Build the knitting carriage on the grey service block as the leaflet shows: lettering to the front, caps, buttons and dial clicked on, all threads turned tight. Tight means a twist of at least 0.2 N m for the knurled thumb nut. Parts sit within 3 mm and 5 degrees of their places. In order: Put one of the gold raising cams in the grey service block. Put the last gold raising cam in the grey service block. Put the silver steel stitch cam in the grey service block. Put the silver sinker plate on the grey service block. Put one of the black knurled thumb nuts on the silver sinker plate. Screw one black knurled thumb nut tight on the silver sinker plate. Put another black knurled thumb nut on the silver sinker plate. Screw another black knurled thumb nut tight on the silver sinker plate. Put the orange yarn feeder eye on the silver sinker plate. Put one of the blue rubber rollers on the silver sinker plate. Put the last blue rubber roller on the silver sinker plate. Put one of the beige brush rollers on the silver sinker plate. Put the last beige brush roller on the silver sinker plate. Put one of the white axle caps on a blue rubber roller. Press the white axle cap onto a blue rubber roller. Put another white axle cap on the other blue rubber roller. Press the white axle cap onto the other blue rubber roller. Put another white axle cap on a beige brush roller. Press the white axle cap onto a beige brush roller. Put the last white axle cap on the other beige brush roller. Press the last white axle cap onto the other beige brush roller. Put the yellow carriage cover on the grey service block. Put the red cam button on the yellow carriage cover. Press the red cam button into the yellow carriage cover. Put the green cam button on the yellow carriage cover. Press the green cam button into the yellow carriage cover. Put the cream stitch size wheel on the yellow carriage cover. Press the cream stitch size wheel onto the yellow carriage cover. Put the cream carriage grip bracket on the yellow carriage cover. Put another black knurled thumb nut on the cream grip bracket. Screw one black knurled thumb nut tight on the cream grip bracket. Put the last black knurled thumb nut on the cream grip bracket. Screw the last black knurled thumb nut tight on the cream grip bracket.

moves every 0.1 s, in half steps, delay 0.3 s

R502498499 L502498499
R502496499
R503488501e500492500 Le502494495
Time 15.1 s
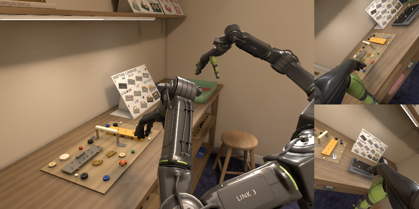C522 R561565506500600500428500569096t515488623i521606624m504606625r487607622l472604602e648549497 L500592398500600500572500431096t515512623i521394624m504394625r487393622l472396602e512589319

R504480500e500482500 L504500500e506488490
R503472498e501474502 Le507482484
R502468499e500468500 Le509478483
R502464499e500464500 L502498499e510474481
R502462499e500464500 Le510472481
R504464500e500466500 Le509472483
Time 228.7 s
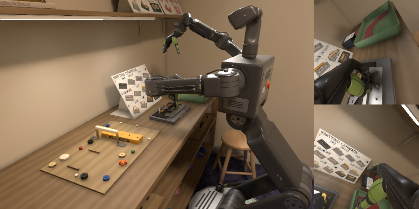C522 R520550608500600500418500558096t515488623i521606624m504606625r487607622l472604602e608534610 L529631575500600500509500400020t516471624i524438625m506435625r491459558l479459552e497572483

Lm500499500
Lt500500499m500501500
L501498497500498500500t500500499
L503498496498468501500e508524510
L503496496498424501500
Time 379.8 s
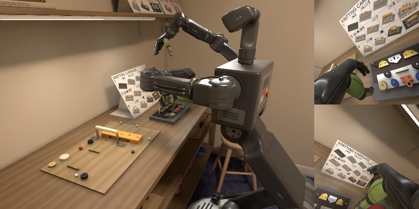C522 R507550582500600500418500558096t515488623i521606624m504606625r487607622l472604602e593535584 L512617537498600501598502478039t515481625i524426625m506426625r490460563l478460557e492562473

L410498420
L410498420l500501501
L409498418499498498500
L409498418
L410498420
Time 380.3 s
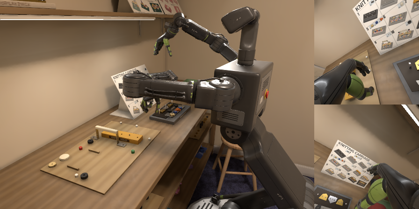C522 R506550582500600500418500558096t515488623i521606624m504606625r487607622l472604602e593536584 L487616515499600501598501479039t515480625i524426625m506426625r490460566l479460559e478559444

L409498418
L407498419499498503500e514502410
L407498419e518498414
L410498420500498500500e521500427
L410500420e521506435
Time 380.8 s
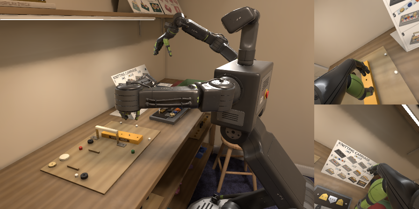C522 R506550581500600500418500558096t515488623i521606624m504606625r487607622l472604602e593536584 L461616493500600501598500480039t515480625i524426625m506426625r490460566l478461560e477561414

L411498422500498500500e521504447
L408498421e520500454
L410498420501498502500
L409496418
L410496420
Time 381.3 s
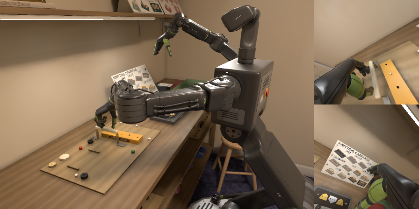C522 R506550581500600500418500558096t515488623i521606624m504606625r487607622l472604602e594535584 L436616472501600501598499481039t515480625i524426625m506426625r490460566l478461560e482561394

L410498420498498501500
L408496421
L411496422e494500517
L413498422499498503500e487500526
L421510432e483508535
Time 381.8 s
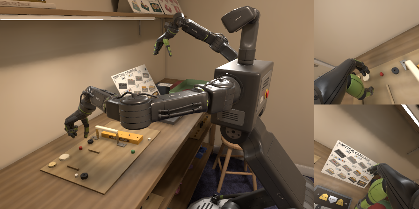C522 R506549581500600500418500558096t515488623i521606624m504606625r487607622l472604602e593535584 L410616450501600501598499482039t515480625i524426625m506426625r490460566l478461560e485562388

L437528444498498501500
L463542466
L486554487
L500560500
L504556503
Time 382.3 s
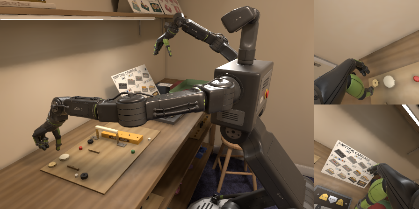C522 R506550581500600500418500558096t515488623i521606624m504606625r487607622l472604602e594535584 L389621432501600501599499484039t515480625i524426625m506426625r490460566l478461560e482564395

L504532503
hold
L504498500
hold
hold
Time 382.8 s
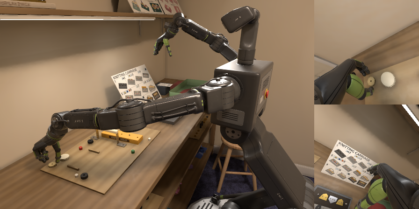C522 R506550581500600500418500558096t515488623i521606624m504606625r487607622l472604602e594535584 L387634431501600501599499484039t515480625i524426625m506426625r490460566l478461560e481571399

hold
L504496503
L505496504
hold
L505496502
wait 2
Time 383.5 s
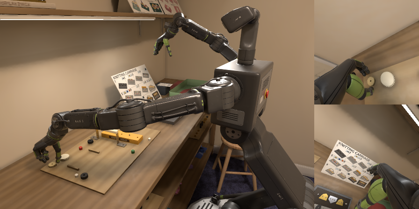C522 R506550581500600500418500558096t515488623i521606624m504606625r487607622l472604602e594535584 L388634431501600501599499484039t515480625i524426625m506426625r490460566l478461560e481571398

L502504499501498502500
L499512498
L500514500
L501512502
L503510501
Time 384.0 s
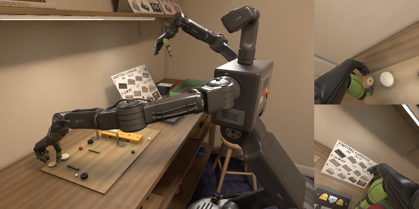C522 R506550581500600500418500558096t515488623i521606624m504606625r487607622l472604602e594535584 L388634431500600501599500484039t515480625i524426625m506426625r490460566l478461560e481571398

L504506500
L504500503
hold
L503500501
Lt501500500
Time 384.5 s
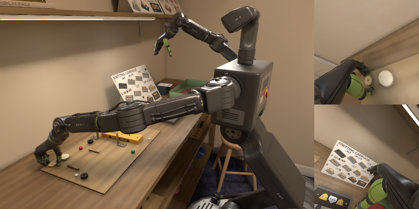C522 R506550581500600500418500558096t515488623i521606624m504606625r487607622l472604602e594535584 L387638431500600501599500485039t515480625i524426625m506426625r490460566l478461560e481573399

hold
L503498501
L503496501
hold
Lt501500500
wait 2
Lt500495500i500505500m500505500
hold
Lt500495500i500505500m500505500
Lt500495500i500505500m500505500
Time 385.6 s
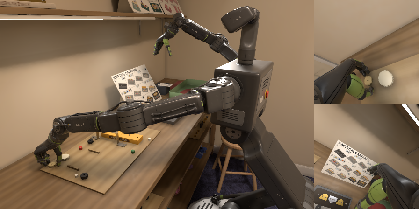C522 R506550581500600500418500558096t515488623i521606624m504606625r487607622l472604602e594535584 L387638431500600501599500485039t515480624i524426625m506426625r490460566l478461560e481573400

Lt500496500i500505500m500505500
Lt500495500i500505500m500505500
Lt500500499i500505500m500501500
Lt500498500i500501500m500501500
Lt500494498i499502499m500503498r500500499
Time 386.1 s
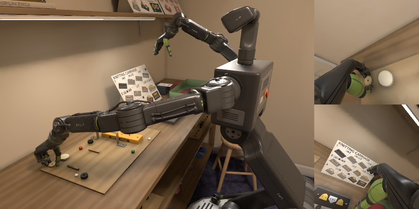C522 R506550581500600500418500558096t515488623i521606624m504606625r487607622l472604602e594535584 L387638431500600501599500485025t515474625i524435625m506434626r490460566l478461560e481573400

Lt501490498i499502499m500504498r500500497l501500497
Lt501492498
Lt500493499r500500497
Lr500500497l500500497
hold
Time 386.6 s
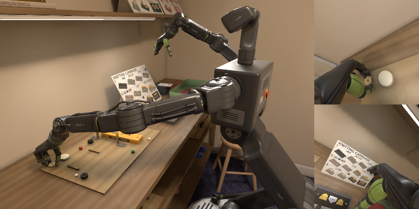C522 R506550581500600500418500558096t515488623i521606624m504606625r487607622l472604602e594535584 L387638431500600501599500485023t515473624i524436625m506435625r490460564l479461558e481573400

hold
L503468501r500499498l500499499
L503440501
L503428501e503468489
L504434500e501470493
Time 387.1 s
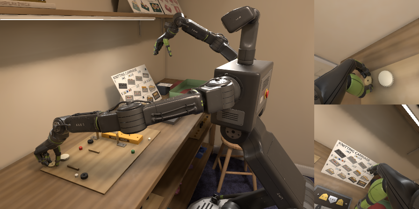C522 R506550581500600500418500558096t515488623i521606624m504606625r487607622l472604602e594535584 L388638431500600501599500485023t515473625i524436625m506435625r490460561l479461555e481573400

L504458500
hold
hold
hold
L503496501 B500499500
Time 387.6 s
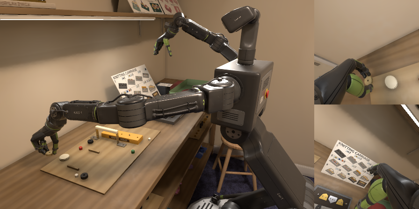C522 R506549581500600500418500558096t515488623i521606624m504606625r487607622l472604602e594535584 L388623431500600501599500484023t515473625i524436625m506435625r490459559l479460554e481566397

B500492500
B501481499
B501475498
B501481498
hold
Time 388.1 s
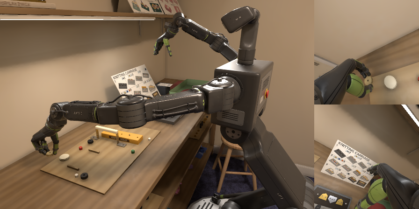C522 R507549582501600500418500557096t515488623i521606624m504606625r487607622l472604602e594535585 L388624432500600501599500485023t515473625i524436625m506435625r490459559l479460554e482566398

L496504489502498499500
hold
hold
hold
hold
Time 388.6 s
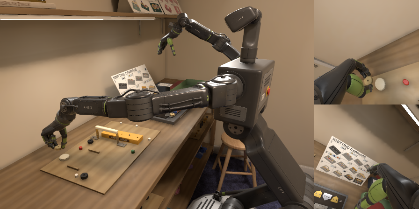C522 R512550589500600500418500558096t515488623i521606624m504606625r487607622l472604602e599535591 L392623440500600501599500485023t515473625i524436625m506435625r490459559l479460554e486566405

hold
hold
hold
hold
L503468501
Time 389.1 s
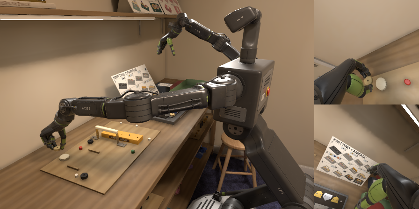C522 R512550589500600500418500558096t515488623i521606624m504606625r487607622l472604602e599535591 L392623440500600501599500485023t515473625i524436625m506435625r490459559l479460554e486566404

L508442507
L531440526500506500500
L555456549500512500500
L575474568500516500500
L587490582500518500500t500492498i500503499m500504499r499499499l500499499
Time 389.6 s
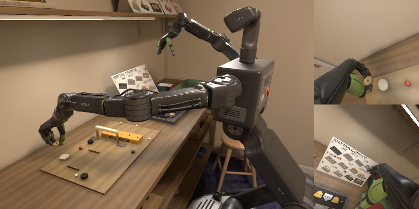C522 R511550589500600500418500558096t515488623i521606624m504606625r487607622l472604602e599535591 L393616440500600501599500484023t515473625i524436625m506435625r490459559l479460554e486564404

L593498588500520500500t500491498e509494483
L594498590501520497500t500490498i500504499r500499498l500499498e503490496
L593496588501520497500m499505499r500499498
L593498585500520500500t501491498r500499498l500499498
L594498587500522500500i499504499
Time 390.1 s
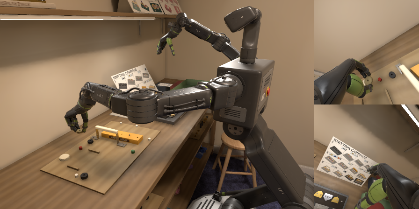C522 R511549589500600500418500558096t515488623i521606624m504606625r487607622l472604602e599535591 L414612460499600501595501469022t515473624i524436625m507434625r490458559l478459553e490562396

L594498587501522497500
L592498586501520497500e485492534
L592496586500520500500e483488539
L592496586500520500500
L593498585500520500500t500493498i499502499
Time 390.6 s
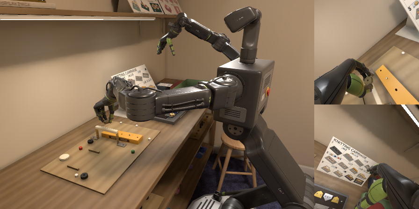C522 R511550589500600500418500558096t515488623i521606624m504606625r487607622l472604602e599535591 L439612483500600501587500451021t515472624i524437625m506434626r490457556l478458551e488561398

L591498585500520500500t500492498i499503499m500506498
L592498586502520499500t500493499i499502500
L592498586502520499500t500494499i500501500m500505498r500500501l501501501e484490578
L593496585500520500500
L591496585500520500500i500502499l501501502
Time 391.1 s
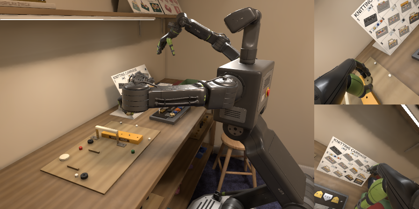C522 R511550589500600500418500558096t515488623i521606624m504606625r487607622l472604602e598536591 L463612507499600500577501436021t515472624i524437625m506434626r490457556l478458551e483560411

L592498584500520500500r500500501
L591498585500520500500e502496595
L590496583500520500500e510496600
L592496584502520499500e517498600
L592496586503520501500e523500599
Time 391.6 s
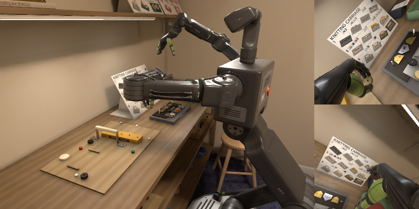C522 R511550589500600500418500558096t515488623i521606624m504606625r487607622l472604602e599535591 L488612530499600500563501422022t515473625i524437625m506435626r490458558l479459553e481559434

L591500585501520502500e530506600
L590496583501520502500t500493498e538502598
L591500582500520500500t500492498i499503500r500500499l500500499e545500594
L590498583502520499500t500491497m501505498l500499499
L587496582503520501500t500491498i499503499r500500498
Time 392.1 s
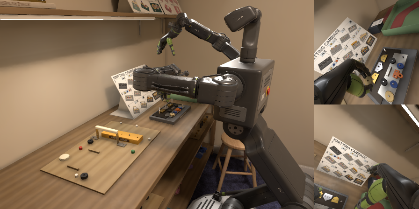C522 R512549589500600500418500558096t515488623i521606624m504606625r487607622l472604602e599535591 L513612553499600500547501412022t515473625i524437625m506435626r490458558l479459553e486558461

Re497498499 L583504575503518501500l500499499e559532577
Re497498499 L562524554502512499500m500506498r500499499e547546556
L535546531502508499500e528548530
L513558511e517562514
L503556498t500494499i500502500m500505499e508560502
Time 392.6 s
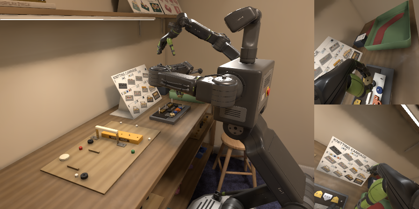C522 R512550589500600500418500558096t515488623i521606624m504606625r487607622l472604602e599535591 L537613575499600500531500405022t515472624i524437625m507434626r490458557l478458552e501561485

L500534496r500501501l501501501e504532500
Le503514501
hold
hold
hold
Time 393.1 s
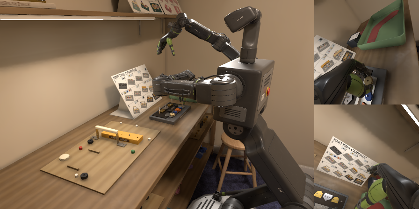C522 R511550589500600500418500558096t515488623i521606624m504606625r487607622l472604602e599535591 L539626578499600501529501404022t515473625i524437625m507434626r490457557l479459552e505574489

hold
L498498497
L497498495
L497498495
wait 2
L504500500
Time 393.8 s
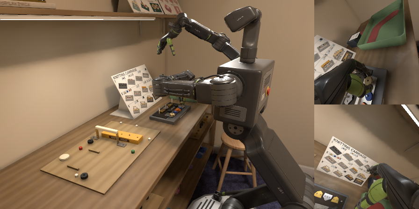C522 R512550589500600500418500558096t515488623i521606624m504606625r487607622l472604602e599535591 L539626578499600501529501404022t515473625i524437625m507435626r490458558l479459552e505574489

L507506501498500501500t501493498m499505497r500500501l500500501
L506510499
L503510498
L501506497
hold
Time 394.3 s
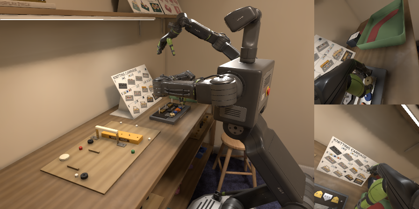C522 R512550589500600500418500558096t515488623i521606624m504606625r487607622l472604602e599535591 L540627578499600500529500404022t515473625i524437625m506435626r490458558l479459553e506574489

hold
hold
L501506497
R501498497 L501514497e503522498
L501514497e505530497
